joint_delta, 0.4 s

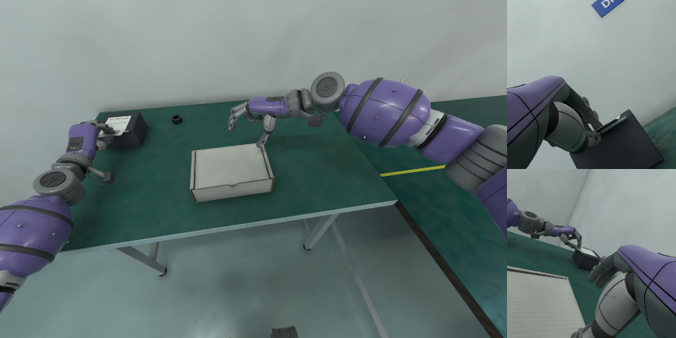R joints 95 46 -70 90 117 -40 -39, 569 -54 130, 4 47 -88, 45 78 43, 72, tips 15 3 125, 24 90 125, 6 90 125, -10 40 66. L joints 51 42 -19 79 -59 -7 104, 692 367 81, 81 0 -58, -58 0 -81, 0, tips 15 -42 124, 24 -56 125, 6 -57 125, -10 -41 58. Torso joints 383. Base. Camera 177 -12 457, 63 -10 -77, -16 -99 0

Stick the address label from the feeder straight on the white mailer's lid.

R500499500498501499499501t500500499i500500500m500500500r500500499 L518600409577623421483500t501493497i499506498m500506498r500499498 B500500500
